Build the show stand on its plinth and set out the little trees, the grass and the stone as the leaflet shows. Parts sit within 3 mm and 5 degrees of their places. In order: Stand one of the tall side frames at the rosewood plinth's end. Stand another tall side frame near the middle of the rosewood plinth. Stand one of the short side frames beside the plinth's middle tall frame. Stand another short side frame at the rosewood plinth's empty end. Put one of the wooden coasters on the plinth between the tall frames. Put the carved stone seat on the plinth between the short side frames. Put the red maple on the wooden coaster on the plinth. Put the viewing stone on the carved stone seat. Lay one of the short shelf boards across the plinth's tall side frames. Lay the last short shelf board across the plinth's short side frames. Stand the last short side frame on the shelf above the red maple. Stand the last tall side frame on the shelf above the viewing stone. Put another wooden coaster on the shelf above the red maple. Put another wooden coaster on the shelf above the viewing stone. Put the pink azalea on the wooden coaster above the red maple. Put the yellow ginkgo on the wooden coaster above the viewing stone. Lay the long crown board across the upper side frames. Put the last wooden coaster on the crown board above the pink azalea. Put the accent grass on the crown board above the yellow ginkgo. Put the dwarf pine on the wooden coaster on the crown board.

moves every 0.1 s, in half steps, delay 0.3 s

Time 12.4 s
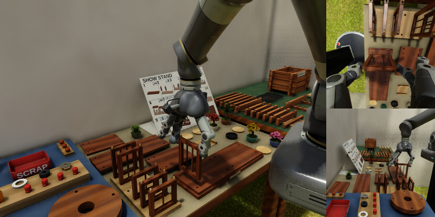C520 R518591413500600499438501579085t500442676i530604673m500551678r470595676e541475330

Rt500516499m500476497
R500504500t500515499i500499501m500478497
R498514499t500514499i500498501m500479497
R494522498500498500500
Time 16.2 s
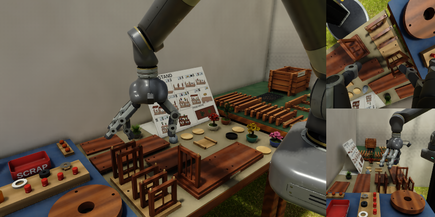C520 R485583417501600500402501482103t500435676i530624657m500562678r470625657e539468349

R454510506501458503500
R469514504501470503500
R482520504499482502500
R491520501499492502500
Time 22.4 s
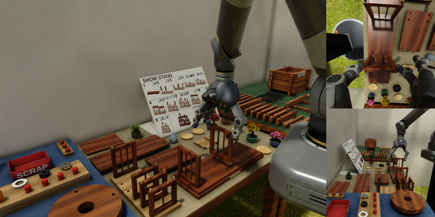C520 R548591437500600500438500578085t500442676i530595677m500551678r470594676e545462358

R497512497
R492524493
R493524496502500501500
R498518499
R500514500
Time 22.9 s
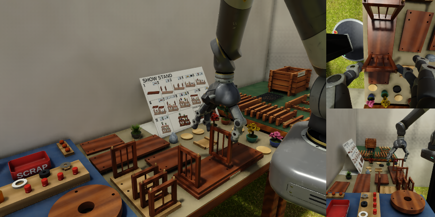C520 R547594436500600500438500578085t500442676i530595677m500551678r470594676e543463359

R500512500
R500510500
R500510500
R500506500
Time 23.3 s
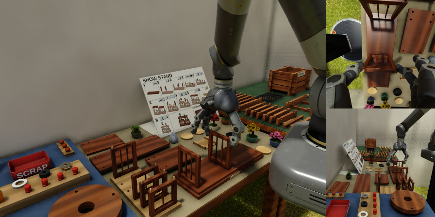C520 R547597436500600501438499578085t500442676i530595677m500551678r470594676e542464360

hold
R500504500
hold
Rt500521498m500468494
Rt500507500m500489499
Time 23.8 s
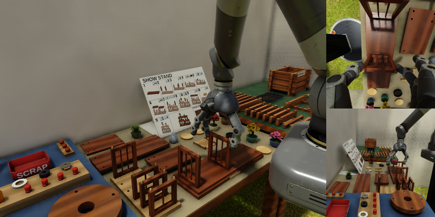C520 R547598436500600501438499578086t500442676i530595677m500551678r470594676e541464361

Rt500499500m500501500
Rt500498500m500502500
Rt500498500
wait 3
R500496500t500500501
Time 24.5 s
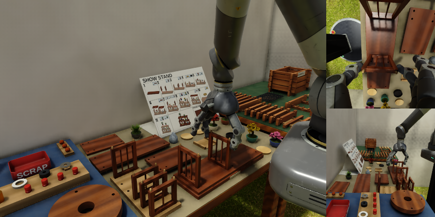C520 R547599436500600501438499578091t500440676i530595677m500554678r470594676e541464361

R500482500
R500466500
R499444497e527488465
R494430494498494499500e535486453
R472446470498474499500t500493499i500530480m500508500r500530481e542486449
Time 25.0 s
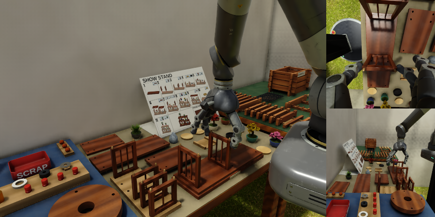C520 R547595436500600501438499578091t500439677i530595677m500554678r470594676e544463359

R448472447500454500500t500487499i500529481m500506500
R436486434501444498500t500491500i500521486m500500501r500521486
R434492432499442497500t500498499i500509493m500503500r500509493
R436496434498442499500t500498500m500499500
